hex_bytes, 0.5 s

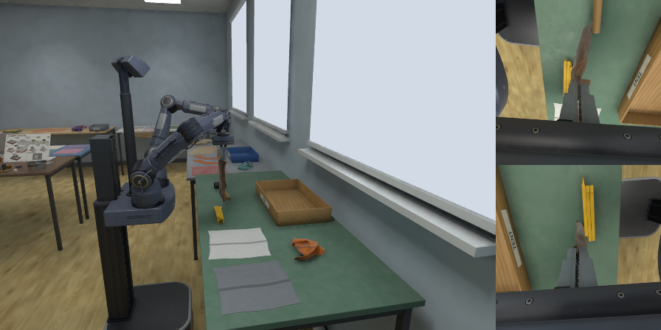R -129 362 1558, 1 100 -5, -98 0 -20, 2. L -175 359 1785, 5 96 -26, 98 0 19, 2. Base. Camera 688, 0 25 97, 100 0 0

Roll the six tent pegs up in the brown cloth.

A5095482B800800800FFF5E16AD8A27F583D80CFFF800800800
